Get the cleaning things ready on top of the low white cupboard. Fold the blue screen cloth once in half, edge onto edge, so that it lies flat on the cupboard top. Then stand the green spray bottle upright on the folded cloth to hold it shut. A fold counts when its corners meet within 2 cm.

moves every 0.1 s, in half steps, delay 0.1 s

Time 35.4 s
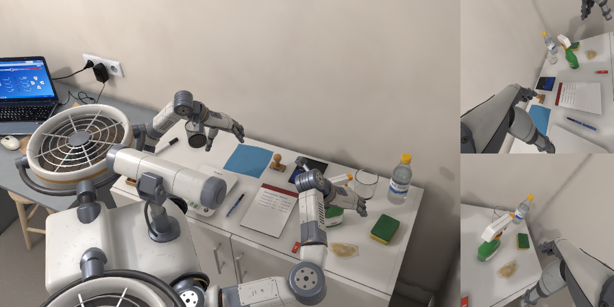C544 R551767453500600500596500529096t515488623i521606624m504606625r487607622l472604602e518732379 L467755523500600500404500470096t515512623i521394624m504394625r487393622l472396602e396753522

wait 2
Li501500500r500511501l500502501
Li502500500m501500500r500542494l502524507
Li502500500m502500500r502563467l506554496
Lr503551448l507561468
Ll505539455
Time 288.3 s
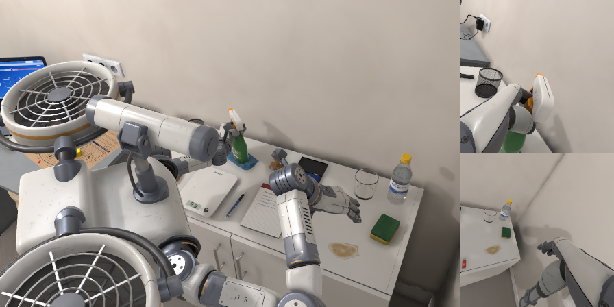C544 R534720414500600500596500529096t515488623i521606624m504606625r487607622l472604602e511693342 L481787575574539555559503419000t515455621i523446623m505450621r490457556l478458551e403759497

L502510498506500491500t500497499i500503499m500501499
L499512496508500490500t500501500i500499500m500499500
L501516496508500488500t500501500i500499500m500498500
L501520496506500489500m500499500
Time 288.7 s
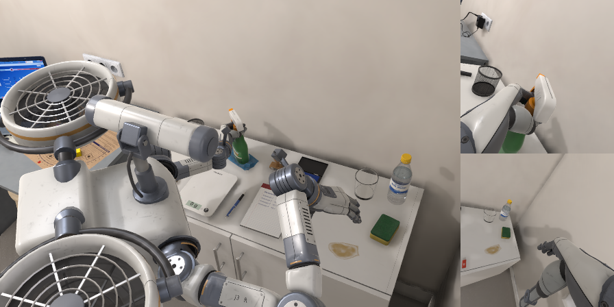C544 R534720414500600500596500529096t515488623i521606624m504606625r487607622l472604602e511693342 L481787575576531557559504419000t516457622i524444624m505450621r490457556l478458551e405761495

L501522496506500491500t499501499i500499499m500497500
L501520494504500491500t498505500i500495500m500493501r500501501l500500501
L499518494503500493500t498511501i500491501m500488503r500503504l500502504
L497516496501500496500t498514502i499489502m501487503r500501504l500501503
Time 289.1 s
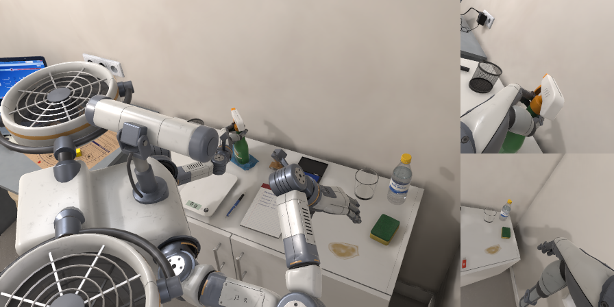C544 R534720414500600500596500529096t515488623i521606624m504606625r487607622l472604602e511693342 L482789575578522559559504420003t516461622i524441623m505444622r490457556l478458551e407764492

L498510498t500513502i500493501m501485502r500502509l501502505
L496506499500500498500t501509501i500496501m501487501r500501508l501500503
L494502499t501506500i500496500m500493500r500501509l500500503
L492502500t500506500i500495500m500498500r500500506l500500502
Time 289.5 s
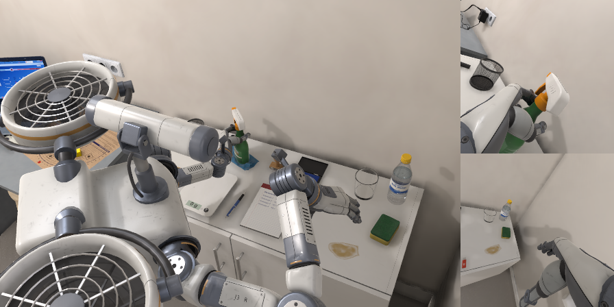C544 R534720414500600500596500529096t515488623i521606624m504606625r487607622l472604602e511693342 L481791575578520559559503420032t515475624i524430625m506427625r490460565l478460556e407764491

L494500499t500506500i500495500m500499500
L493500497t500507500i500494500m500497500r500500503l500500501
L495500497i500495500l500500501
L495500497t500505500i500494500m500495500l501501502
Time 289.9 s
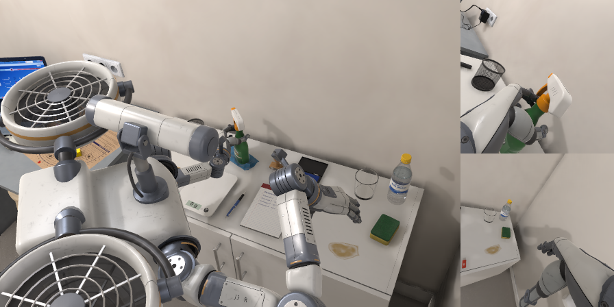C544 R534720414500600500596500529096t515488623i521606624m504606625r487607622l472604602e511693342 L479791574578520559560503420044t515482624i524424625m506423625r490460571l478460558e406764491

L495500497t500505500i500494500m500496500l501501501
L495500497i500495500r500501498
Li500496500r500500495
Lr500499496
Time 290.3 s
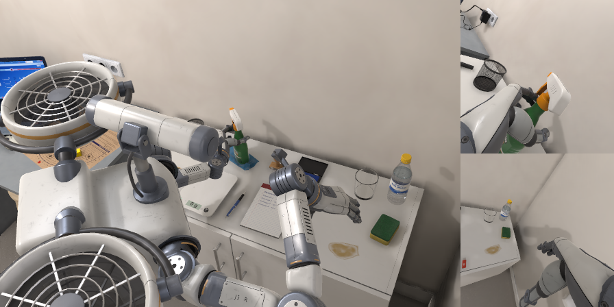C544 R534720414500600500596500529096t515488623i521606624m504606625r487607622l472604602e511693342 L478791574578520559560503420055t515488624i524418625m506418625r490460571l479461560e405764490

Li500499500r500499496
Li500501500r500500498
L500500500t500502500i500499500m500497500r500500499
L495502497
L490502492t500504500i500496500m500495500
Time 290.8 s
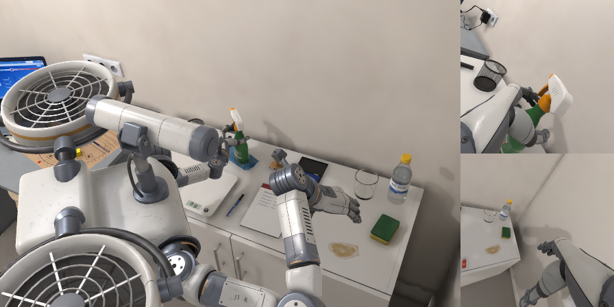C544 R534720414500600500596500529096t515488623i521606624m504606625r487607622l472604602e511693342 L478791574578520559560503420057t515489624i524416625m506418625r490460566l479461559e405764490

L480504484
L468504476t500505500i500496500m500495500
L459498468t500505500i500496500
L451492463t500505500i500496500m500496500
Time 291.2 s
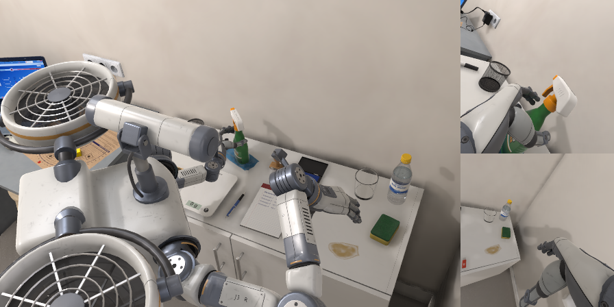C544 R534720414500600500596500529096t515488623i521606624m504606625r487607622l472604602e511693342 L474792570578520559560503420066t515493624i524412625m506412625r490460566l479461559e400763487

L449478460t500505500i500495500m500495500
L446464458t500504500i500496500
L446454456500502498500t500504500i500496500m500496500e433460473
L449450460
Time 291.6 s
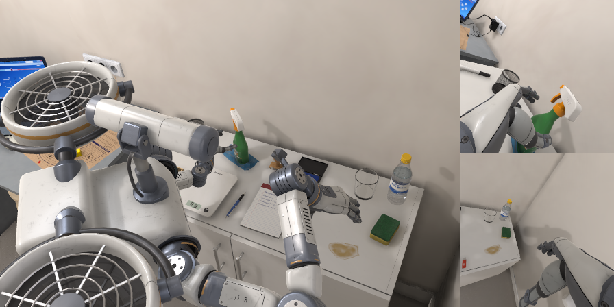C544 R534720414500600500596500529096t515488623i521606624m504606625r487607622l472604602e511693342 L463787562578520559560503420078t515499624i524407625m507407625r490460566l479461559e388759481

L459460470
L474474481500500500500
L488486490
hold
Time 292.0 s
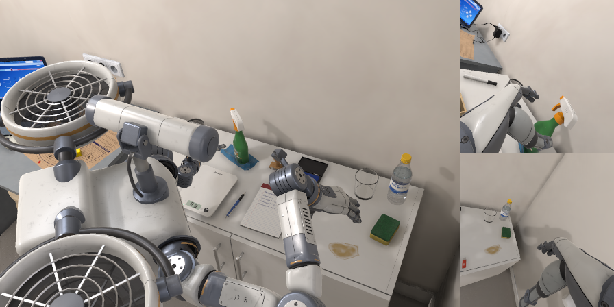C544 R534720414500600500596500529096t515488623i521606624m504606625r487607622l472604602e511693342 L454778555579520558559503419082t514502624i524404625m507405625r490460566l479461559e377751476

hold
hold
hold
hold
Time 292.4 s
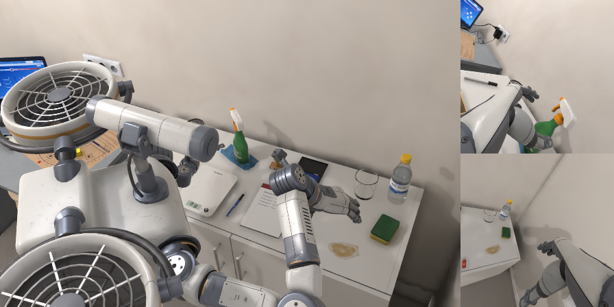C544 R534720414500600500596500529096t515488623i521606624m504606625r487607622l472604602e511693342 L453777555579520559559503420082t514502624i524404625m507405625r490460566l479461559e377751475

hold
hold
hold
hold
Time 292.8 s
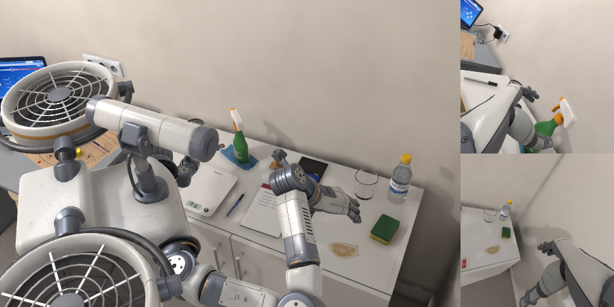C544 R534720414500600500596500529096t515488623i521606624m504606625r487607622l472604602e511693342 L453777555579520559559503419082t514502624i524404625m507405625r490460566l479461559e377751475

hold
hold
hold
hold
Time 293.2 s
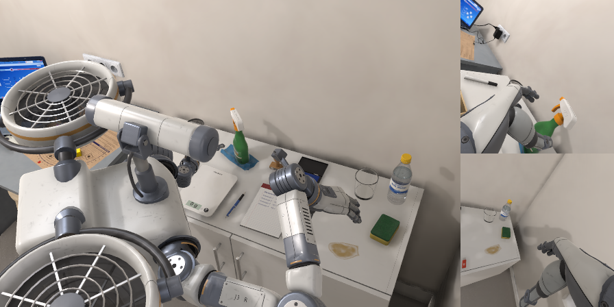C544 R534720414500600500596500529096t515488623i521606624m504606625r487607622l472604602e511693342 L453777555579520559559503420082t514502624i524404625m507405625r490460566l479461559e377751475

done
